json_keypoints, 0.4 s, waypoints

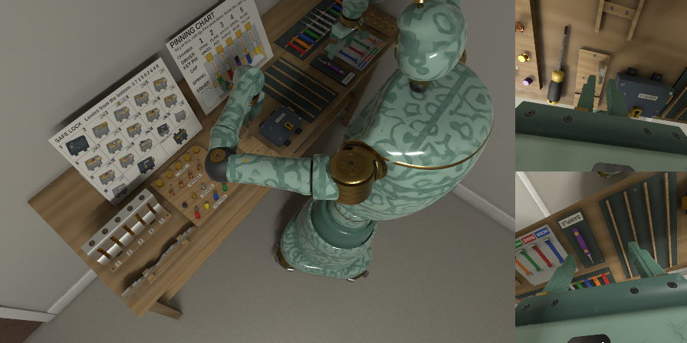R 370 -305 1048, 0 0 -100, 17 99 0, 83. L 455 120 977, 0 0 -100, -3 -100 0, 18. Base. Camera 28 653 1950, 25 -37 -89, -78 -63 4
{"right": {"points": [370.4, -305.1, 1167.7, 361.3, -356.1, 1047.9, 379.0, -254.8, 1047.5]}, "left": {"points": [454.5, 120.1, 1097.3, 454.1, 100.8, 977.4, 455.2, 139.0, 977.3]}, "base": [0.0, 0.0, 0.000]}

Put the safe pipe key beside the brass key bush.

{"right": {"points": [370.2, -305.2, 1167.7, 361.2, -356.2, 1047.8, 378.9, -254.8, 1047.5]}, "left": {"points": [454.2, 120.2, 1065.2, 453.8, 101.0, 945.3, 454.8, 139.2, 945.2]}}
